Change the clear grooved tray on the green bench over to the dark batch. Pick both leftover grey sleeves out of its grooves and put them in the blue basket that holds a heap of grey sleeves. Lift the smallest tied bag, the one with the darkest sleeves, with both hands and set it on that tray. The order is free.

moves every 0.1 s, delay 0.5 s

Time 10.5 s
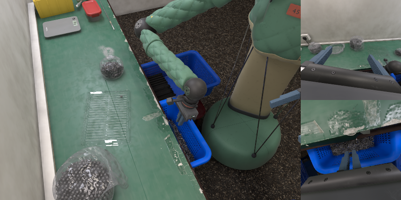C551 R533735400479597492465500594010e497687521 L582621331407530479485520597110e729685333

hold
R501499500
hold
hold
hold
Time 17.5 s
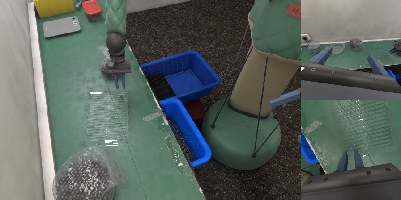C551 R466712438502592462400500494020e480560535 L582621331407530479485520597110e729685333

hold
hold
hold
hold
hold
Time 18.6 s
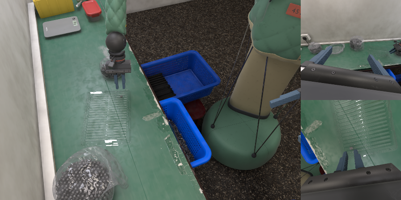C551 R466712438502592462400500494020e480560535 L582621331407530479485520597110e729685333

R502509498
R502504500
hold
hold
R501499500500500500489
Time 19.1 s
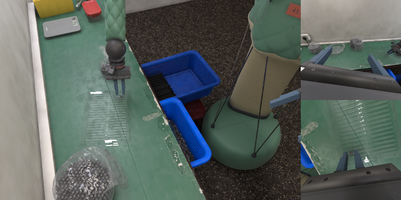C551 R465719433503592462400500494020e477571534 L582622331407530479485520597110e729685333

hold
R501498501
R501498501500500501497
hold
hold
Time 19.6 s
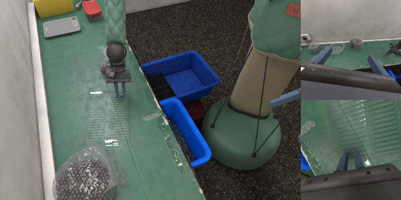C551 R465721433502592462400500494020e476572534 L582621331407530479485520597110e729685333

R501498500500500500505
hold
hold
hold
R502498501
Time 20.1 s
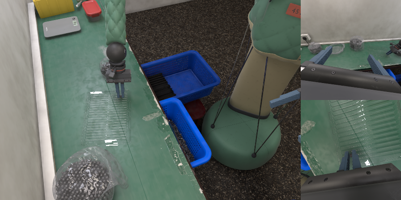C551 R465721433502592462400500494010e476573534 L582621331407530479485520597110e729685333

hold
hold
hold
hold
hold
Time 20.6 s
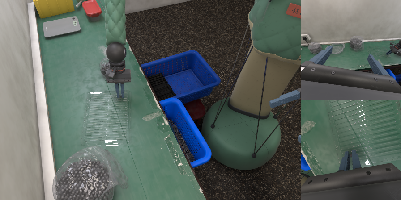C551 R465721433502592462400500494010e476573534 L582621331407530479485520597110e729685333

hold
hold
hold
hold
hold
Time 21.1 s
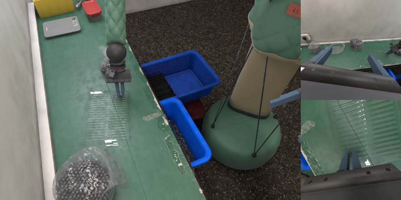C551 R465721433502592462400500494010e476573534 L582621331407530479485520597110e729685333

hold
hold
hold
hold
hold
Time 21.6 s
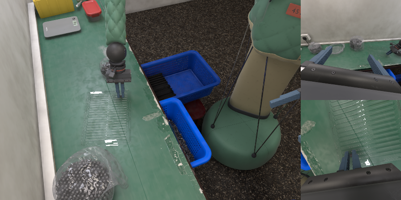C551 R465721433502592462400500494010e476573534 L582621331407530479485520597110e729685333

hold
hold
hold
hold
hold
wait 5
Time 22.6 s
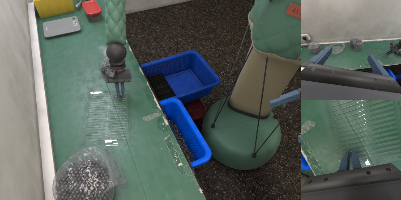C551 R465721433502592462400500494010e476573534 L582621331407530479485520597110e729685333

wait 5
R501488500500501500500
R501477500500504500500
R505468498500510500500
R513469495501514500500
R524478488501516499500e502506511
R534490482501516499500
R542498479500517499500
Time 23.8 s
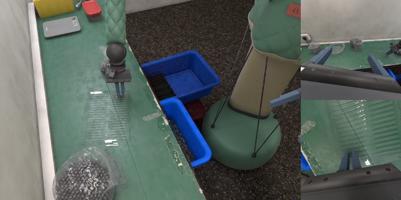C551 R465718433502592462400500496010e477568533 L582621331407530479485520597110e729685333

R546501477501518500500
R549502475501518500500
R547502476500518500500
R545502478500518500500
R545501478500517499500
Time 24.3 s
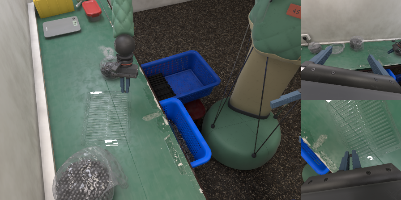C551 R476708427493593464402501521010e478571539 L582621331407530479485520597110e729686332

R544501478501516499500
R543502479501516500500e506600480
R542502480501516500500e510595473
R543503479501516500500e515593466
R544504479501516500500e520590459
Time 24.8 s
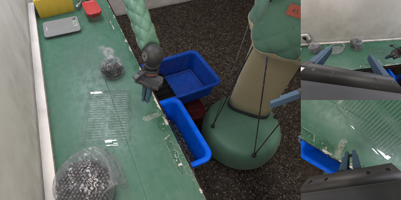C551 R500710414482593469414501551010e474609540 L582621331407530479485520597110e729686332

R541507480501516500500e523580457
R536514483501518500500e526570458
R527525487501519500500
R512537494500519500500
R504548499500516500500
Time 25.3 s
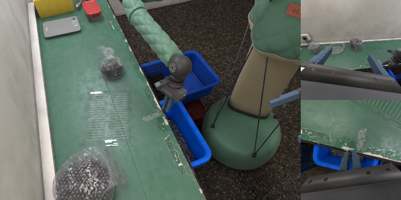C551 R520711404476594475431501572010e478648530 L582621331407530479485520597110e729686333

R500552501500509500500
R501552501
R500544501
R501537500
R501529500
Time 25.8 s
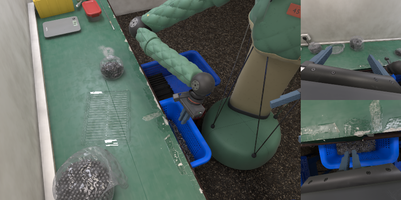C551 R535722396470594486458500591010e490681513 L582622331407530479485520597110e729685333

R501518501
R501507501
hold
hold
hold
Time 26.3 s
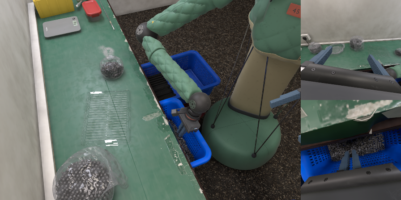C551 R535748396469594488465500594010e498690516 L582621331407530479485520597110e729685333

hold
R501498499
hold
hold
hold
hold
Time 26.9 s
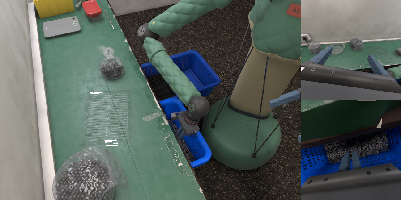C551 R535753396469594488465500594010e499691517 L582621331407530479485520597110e729685333

hold
hold
hold
hold
hold
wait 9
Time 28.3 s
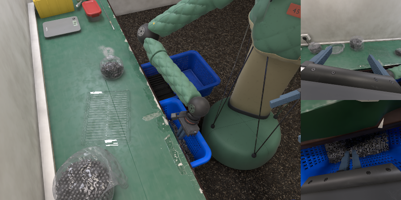C551 R535753396469594488465500594010e499692516 L582621331407530479485520597110e729685333

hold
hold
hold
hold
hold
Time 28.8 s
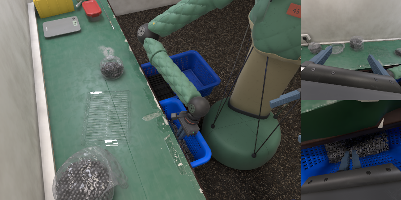C551 R535753396469594488465500594010e499692516 L582621331407530479485520597110e729685333

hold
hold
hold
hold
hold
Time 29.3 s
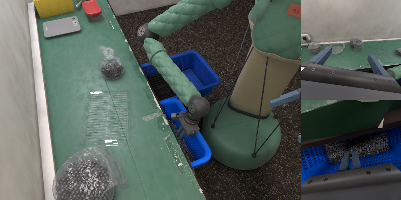C551 R535753396469594488465500594010e499692516 L582621331407530479485520597110e729685333

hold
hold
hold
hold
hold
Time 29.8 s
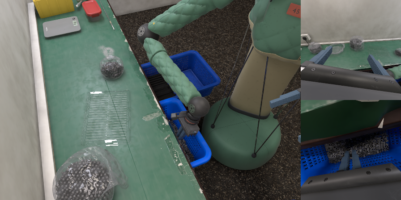C551 R535753396469594488465500594010e499692516 L582621331407530479485520597110e729685333

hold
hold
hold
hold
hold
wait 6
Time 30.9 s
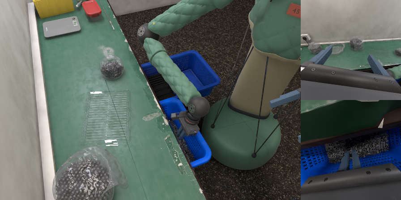C551 R535753396469594488465500594010e499692516 L582621331407530479485520597110e729685333

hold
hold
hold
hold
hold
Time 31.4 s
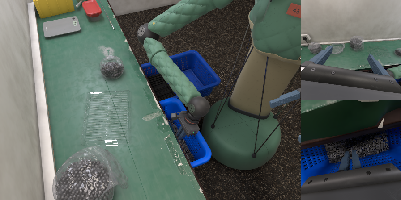C551 R535753396469594488465500594010e499692516 L582621331407530479485520597110e729685333

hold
R500499500500500500510
hold
hold
R501498501
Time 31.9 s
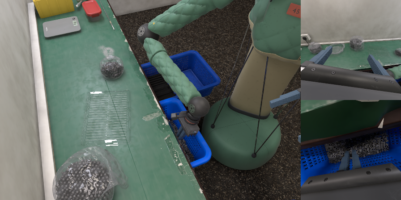C551 R535753396469594488465500594010e499692516 L582621331407530479485520597110e729685333

R501492501 L498500506500501500460
R501481501 L492503514500503500460
R501467500 L484508526501505500460
R501454500e488489491 L476512537502507499468
R501445500500498500500 L471514544502508498500
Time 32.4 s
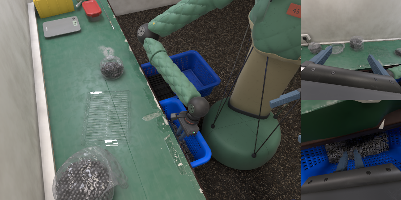C551 R535753396470595488465500594020e499692516 L582621331407530479485520597110e729685333

R502441501500495501500 L469514547502509499500
R498442503500493501540 L469515548502509499500
R489445508500492501540 L470516548502509499500
R477455514500491501540 L470515547502509498500
R464466520499491501540 L470515548503510498500
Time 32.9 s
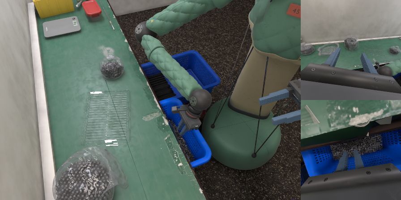C551 R535735396470594488464501593020e494686514 L572627345406532489494518598064e718689334

R458477523499492500540 L471514546502509499500e469506509
R455483525499493500523 L472515545502509499500
R457486524500494501500 L474513541502508499500
R460487522500494501500 L476512538502508499500
R462488521499494501500 L477512537502507499500
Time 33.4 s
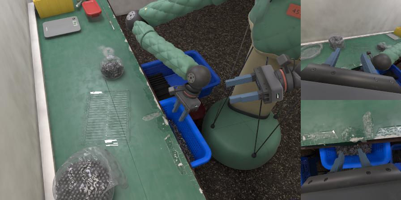C551 R526711401470594482451501587061e483666521 L555635370406535505511514598064e700695340

R465489521499495500500 L478511535502507499500
R466488522500495500500e500416508 L479510535502507499500
R466488523500495501500e505426509 L478511536501507499500e473502512
R462487527499494501500e512430512 L476513539501507499500
R460486533499493501500e516426511 L473513544502509499500
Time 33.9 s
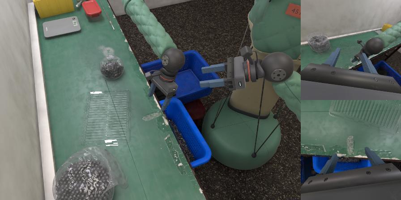C551 R505704412472593479442501581084e475632536 L542642389409536519524511596064e687698344

R461487538500493500500e520431509 L472515546503509499500
R463486540500492501500e522436506 L471514545502509499500
R467486543499492501500e524442504 L471516545502509498500
R470486545499492501500e524446500 L471516545502509498500
R475488549500492501500e523450496 L471520544502509499500
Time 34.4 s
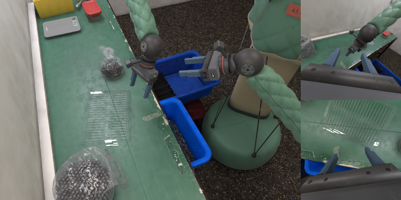C551 R485699424473593475433501575084e477585543 L528649409413537532537507593064e673700351

R479489551500492501500e522454492 L472524541502509499500
R482488553499492501500e521456488 L472530537502507499500
R485489552499492501500 L473534531
R484491554500493501500 L473539527
R485494551500493501500 L475543523
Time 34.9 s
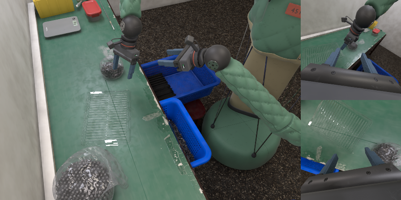C551 R467693447476592470423501564084e490550547 L512659433420538547552502586064e657701361

R488502536500493501500 L477545520
R491508521500494500500 L478544517500500500500
R495507508500497500500 L483534513
R499502503 L488524509
L496510505
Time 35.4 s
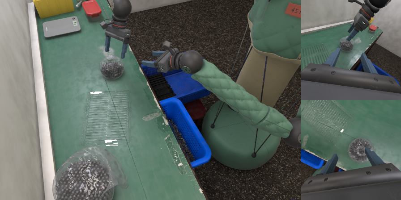C551 R457688474479591465415500553084e503528544 L497677450425537554558500581064e646703373

hold
R503498500 L502498500
hold
hold
R501499501
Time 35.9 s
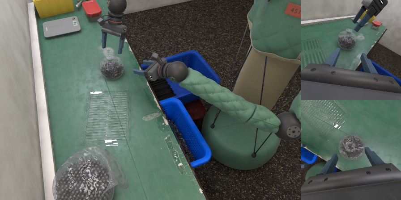C551 R453691482481591464412500547084e502525540 L487696457425538554559500581064e642707382

R501499501 L502497501
L502496501
hold
hold
hold
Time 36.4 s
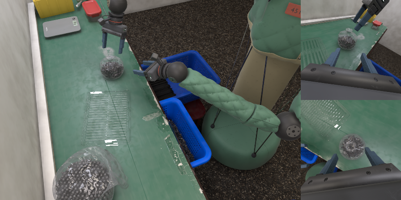C551 R454691482481591464412500547084e502525540 L487696457425537554559500581064e642707383

hold
hold
hold
hold
hold
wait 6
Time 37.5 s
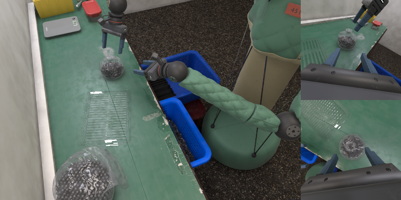C551 R454691482481591464412500547084e502526540 L487695457425537554558500581064e642707383

hold
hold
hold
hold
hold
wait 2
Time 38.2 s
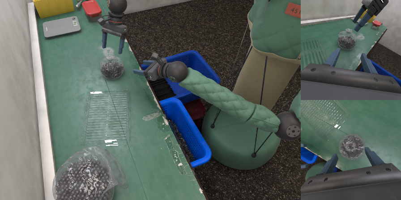C551 R454691482481591464412500547084e502526540 L487695457425537554558500581064e642707383

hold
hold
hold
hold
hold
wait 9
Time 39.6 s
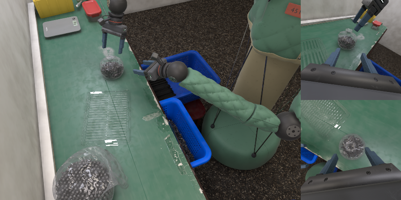C551 R454691482481591464412500547084e502526540 L487695457425537554558500581064e642707383

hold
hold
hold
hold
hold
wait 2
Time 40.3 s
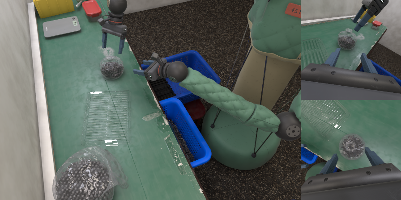C551 R454691482481591464412500547084e502526540 L487695457425537554558500581064e642707383

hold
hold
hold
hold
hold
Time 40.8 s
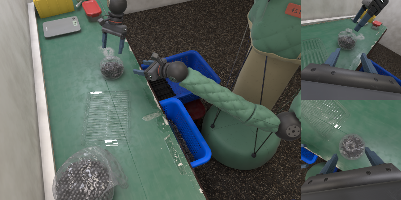C551 R454691482481591464412500547084e502526540 L487695457425537554558500581064e642707383

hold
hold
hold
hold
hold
